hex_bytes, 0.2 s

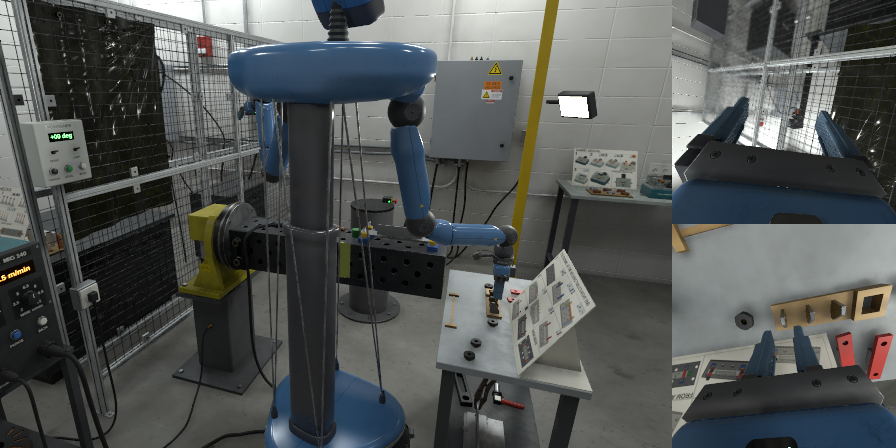R 598 697 1320, 0 100 0, 31 0 95, 28. L -400 121 1967, -42 42 80, -89 0 -46, 94. Base. Camera 791, 0 31 95, 100 -1 0

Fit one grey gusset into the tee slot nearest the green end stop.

80B8078CA7FA80D800B31800800800800800800000800800800
